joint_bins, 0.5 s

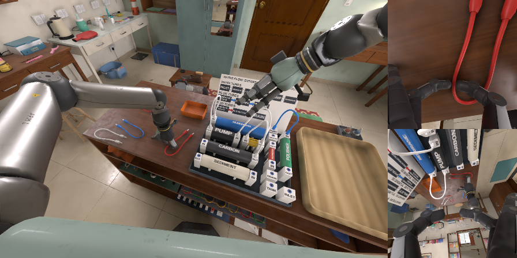R joints 128 57 -110 112 -52 29 7, 542 -144 1181, 20 58 -79, -90 42 7, 25, tips 0 -22 129, 23 101 131, 0 20 130, -23 103 129. L joints 91 30 -117 91 -63 1 -152, 539 185 820, -1 0 -100, -54 -84 0, 6, tips 0 15 129, 23 -102 130, 0 -10 130, -23 -101 130. Torso joints 754. Base. Head 6 50. Camera 131 6 1475, 63 6 -77, 10 -100 0

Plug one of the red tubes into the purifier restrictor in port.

128 128 128 128 128 128 128 49 128 128 128 128 128 128 128 128 128 128 128 128 130 129 129 130 127 128 129 0 128 124 128 128 128 128 128 133 129 128 128 128 128 128 128 128 128 128
